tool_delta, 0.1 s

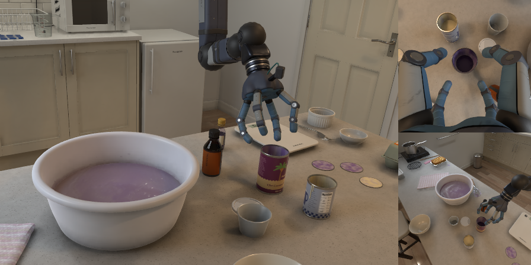R 193 361 894, 20 80 -57, -85 43 30, 92, tips 0 -54 146, 54 0 147, 0 54 146, -54 0 147. Base. Camera 1405, 2 38 92, 100 -6 0

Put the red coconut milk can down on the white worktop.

R499502471512512500505t500496500i504500500m500504500r495500500 B500500500
